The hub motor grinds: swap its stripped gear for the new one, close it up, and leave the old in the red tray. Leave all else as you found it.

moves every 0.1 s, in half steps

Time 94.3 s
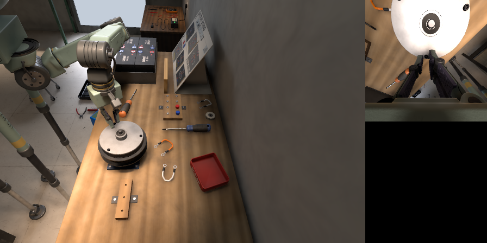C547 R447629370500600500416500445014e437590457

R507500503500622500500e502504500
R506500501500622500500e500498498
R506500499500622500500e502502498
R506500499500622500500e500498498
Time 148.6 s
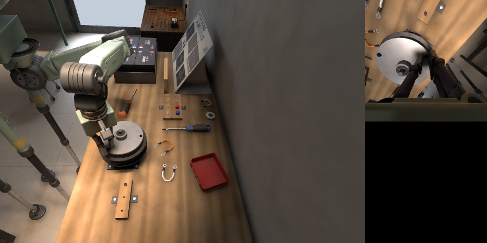C547 R449629343500600500412500453014e445591430

R506500501500620500500e500498500
R506500501500622500500e501500496
R506500499500622500500e500498498
R506502497500620500500
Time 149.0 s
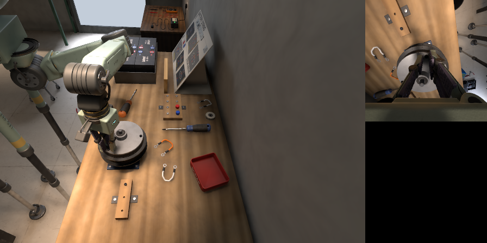C547 R450629343500600500408500539014e445590430

R506500497500620500500e499496496
R505500495500622500500
R503498495500620498500e497492496
R501500494500620500500e499496494
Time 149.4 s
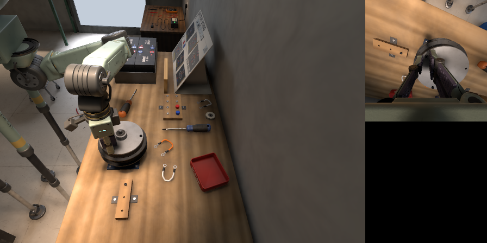C547 R451629342500600500473500596014e445591429

R501500494500622500500e499496494
R499500492500620500500e501498494
R497500494500620500500e503508495
R497500494500620500500e499498496
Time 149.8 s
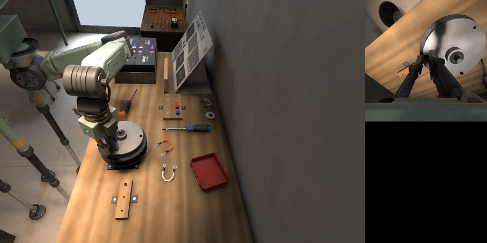C547 R451629341500600500558500581014e446591428

R495502495500622500500e499498496
R495498497500614500500
R496500499500570500500
hold
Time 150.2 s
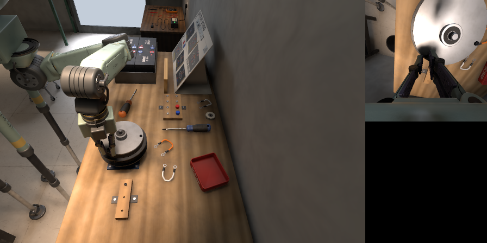C547 R450629340500600500596500529014e446592427

R500500500500504500500
hold
hold
R502500502500450500493
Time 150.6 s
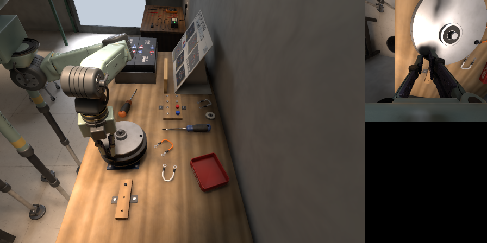C547 R450629340500600500594500533014e446592427

R505500503502400500500
R505500505500382500500
R505500505500380500500
R503500506500378500497
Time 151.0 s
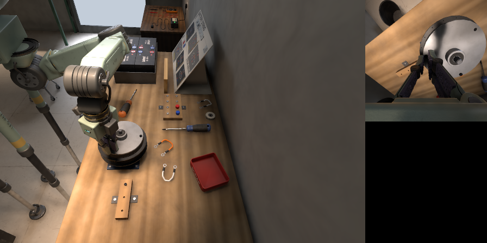C547 R451629341500600500536500593008e444586429

R503500506500380500500
R501500506500378500500e492484510
R499500506500380500500e495490507
R499500504500380500500e501500504
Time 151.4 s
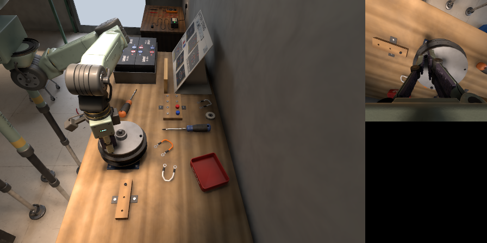C547 R451629342499600500450500587008e442582431

R497500505502378500500e497494505
R496500503500378500500e500502502
R494500503500378500500e496496503
R494500501500378500500e500502502
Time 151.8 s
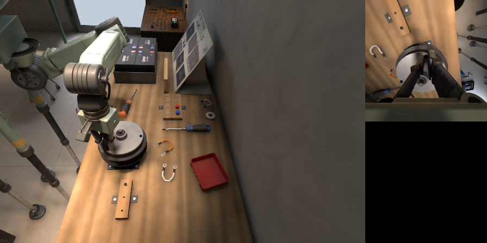C547 R450629343500600500401500515008e441581432

R494500499502378500500e498494500
R496500499500380500500e502500498
R495500497500376500500e500500498
R497500496500378500500e501504496
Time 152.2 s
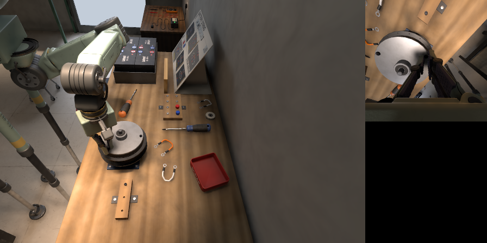C547 R449629343500600500427500432008e441581432

R497500494500378500500e503506493
R499500494500380500500e501500496
R499500494500378500500e501500494
R501500494502380500500e501498494
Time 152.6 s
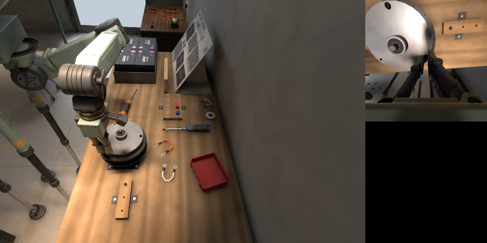C547 R448629341500600500506500400008e442581431

R503500493500380500500e501500494
R503500495500378498500e499496494
R505500495500378498500
R506500497500378500500e497492496
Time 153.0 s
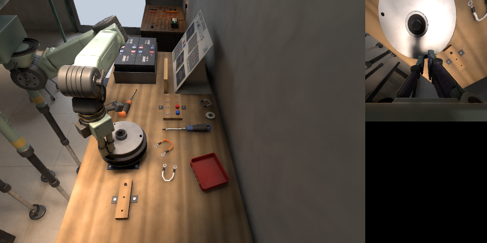C547 R449629340500600500583500444008e441579430

R506500497500388500500e499498496
R504500499500430500500
R502500500
hold
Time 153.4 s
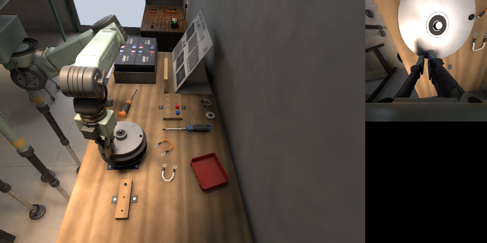C547 R449629340500600500598500482008e441579429

hold
R498500500500550500506
R496500503500600500500
R496500503500618500500
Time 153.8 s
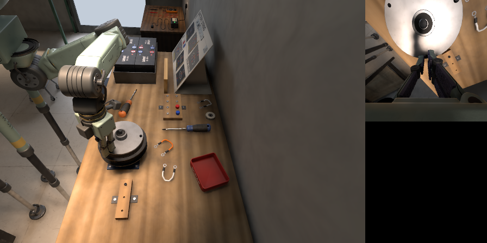C547 R449629340500600500580500440008e442582429

R497500505500618500500e518542497
R497500507500622500500
R499500506500620500500
R499502506500620500500e503510504
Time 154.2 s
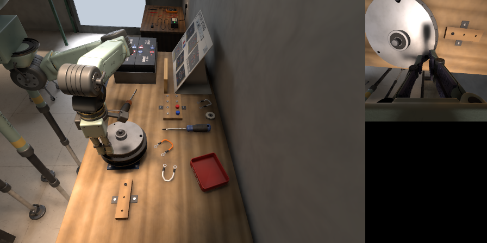C547 R448629341500600500504500400014e445590429

R501500506500620500500
R503500506500622500500e499498506
R503500506500620500500
R505500505500622500500e497492507
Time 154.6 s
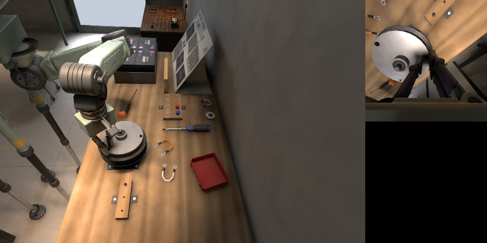C547 R449629343500600500425500434014e445590430

R505500503500622500500e499498504
R506500501500622500500e498498502
R506500499500620500500e500500500
R506500499500620500500e502504498
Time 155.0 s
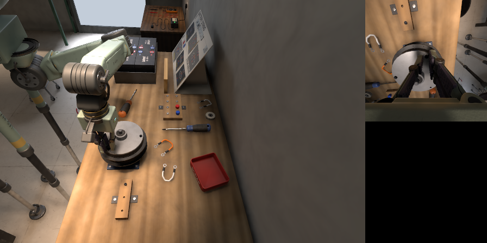C547 R450629343500600500402500518014e445590430

R506500499500620500500e500498498
R506500497500622500500
R505500495500622500500e499496496
R503500493500620500500e499496494
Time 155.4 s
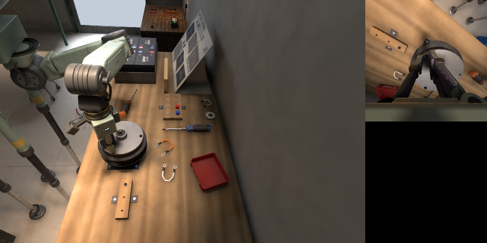C547 R451629342500600500453500588014e445590429

R501500494500620500500e499494494
R501500494500622500500e501498494
R499500494500622500500
R497500494500622500500e501502494
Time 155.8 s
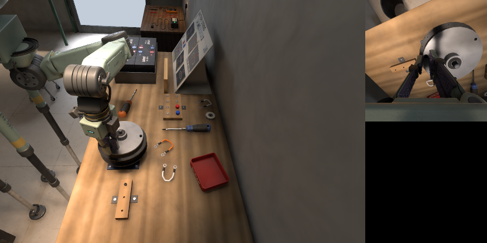C547 R451629341500600500539500592014e446591428

R497500494500620500500e499498496
R495498497500620500500
R495500495500614500500
R497502496500572500500
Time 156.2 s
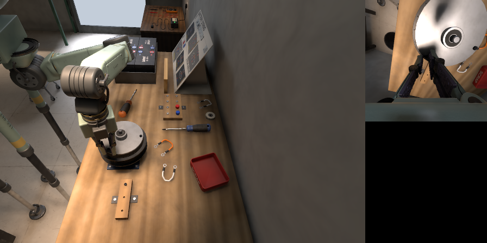C547 R450629340500600500594500533014e447593426

R498500500500526500500
hold
R500500500
R502500500500490500493
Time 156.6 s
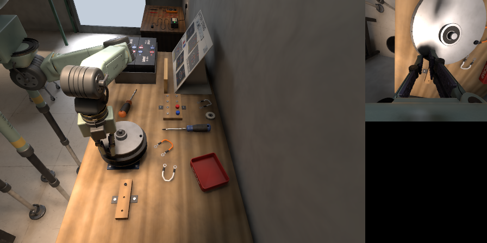C547 R450629340500600500596500529014e447594426

R502500502500450500500
R505500503500406500500
R505500503500384500500
R505500505500378500500
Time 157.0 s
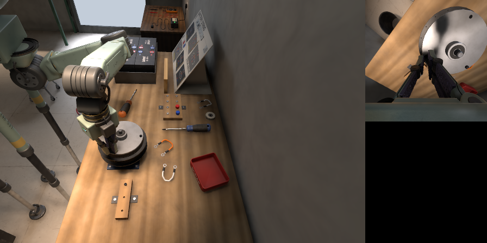C547 R451629340500600500556500583008e445590428

R503500506500378500500
R501500506500378500497
R501500506500380500500
R499500506500380500500e491482508
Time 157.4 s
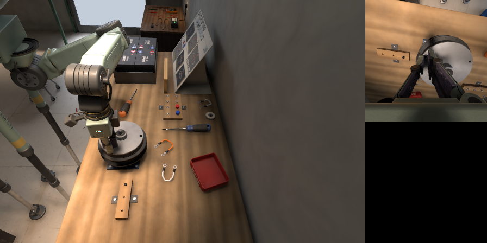C547 R451629342500600500470500595008e442583430

R497500505502380500500
R497500505502380500500e498498502
R496500503500378498500e499498504
R496500503500382498500e501504504
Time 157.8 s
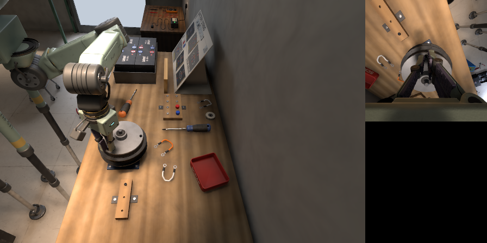C547 R450628343500600500407500537008e442581432

R494500501500378500500e496494503
R496500499500378500500e500500500
R495500497500378500500e500498500
R495500497500378500500e504506497
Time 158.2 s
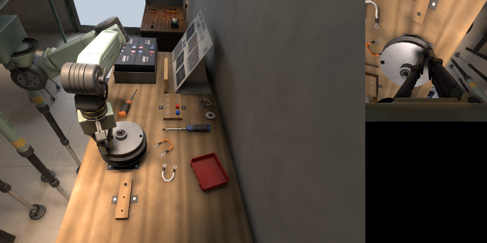C547 R449628343500600500413500450008e441581432

R497500494500380498500e504506497
R497500494500378498500e501502496
R499500494500380500500e499498496
R501500494500378500500e499498496
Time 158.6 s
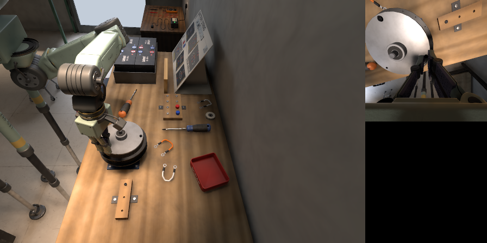C547 R448628342500600500484500401008e442581431

R501500494500376498500e501500496
R503500493500378498500e501500496
R505500495500378500500e503508495
R505500495500380500500e499500496
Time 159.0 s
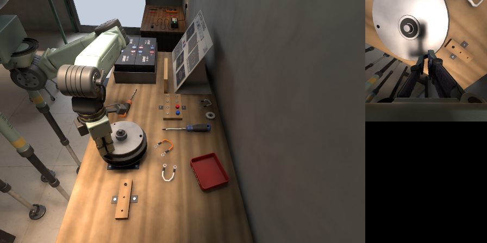C547 R448628340500600500568500426008e442582429

R506500497500380498500
R506500497500388498500
R504498499500428500500e490478500
R502496500500474500500
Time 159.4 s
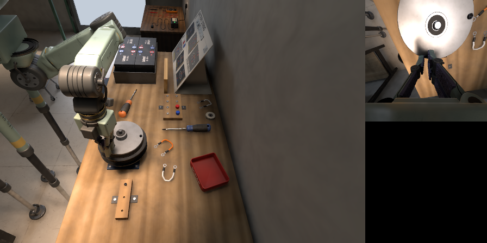C547 R449628340500600500598500482008e440577429

R500498500500496500500
hold
R500500500
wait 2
R500492500
R502482498500508500500
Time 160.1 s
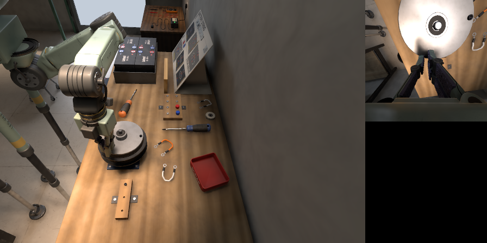C547 R449627340500600500598500482008e440576429

R507468484500542500500
R513462469500580500500
R517474460500602500500
R519492458500604500500
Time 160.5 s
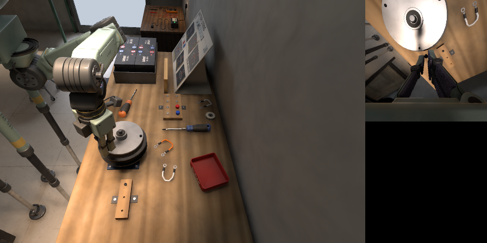C547 R452621334500600500578500438008e441579422

R521504458500606500500
R521510460500606500500e516540451
R520516466500604498500
R521522468500608498500
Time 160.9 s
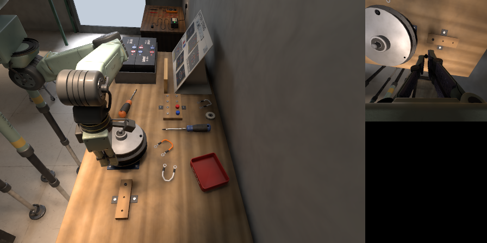C547 R456623326500600500511500401008e444586412

R519526470500604498500
R517530473500606500500
R520536474500608500500e502514477
R522540474500606500500e499508482
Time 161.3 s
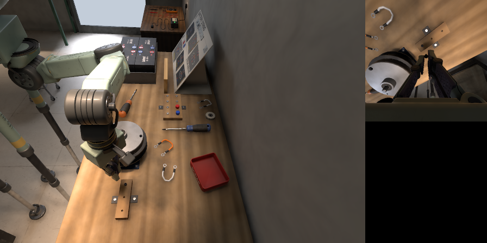C547 R460629320500600501438500422008e445592405

R519544472498604500500e502522479
R520548474498600500500e506536477
R515548481500580498500
R508542490500554498500
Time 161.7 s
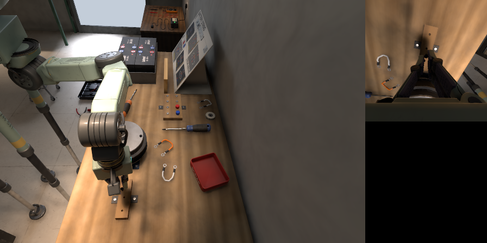C547 R464639315500600500402500480008e446597401

R503530495500526500500
R502520500500508500500
R500510500
hold
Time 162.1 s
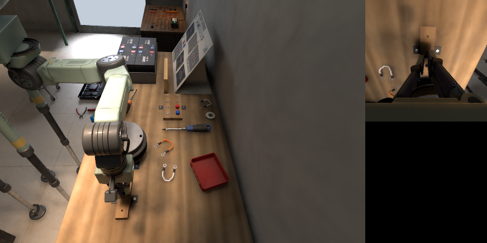C547 R465644314500600500400500492008e446600401

hold
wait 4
R500502500
R498506498
R496510499
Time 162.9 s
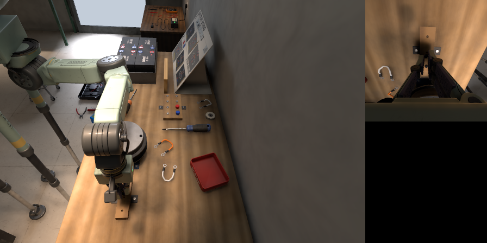C547 R464645314500600500400500492008e446600401

R496510499
R498510500
R500510500
R500512500
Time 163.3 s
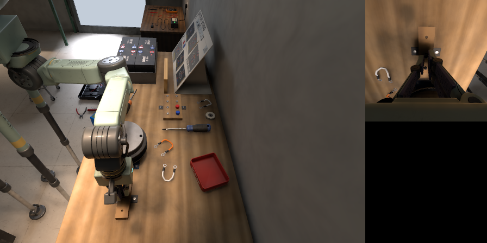C547 R464647314500600500400500492008e447601401

R500510500
R500510500
R500510500
R500508500
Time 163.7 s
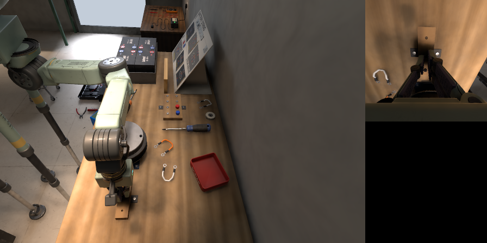C547 R464649314500600500400500492008e447602401

hold
R500500500
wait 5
R500500500500500500507
hold
hold
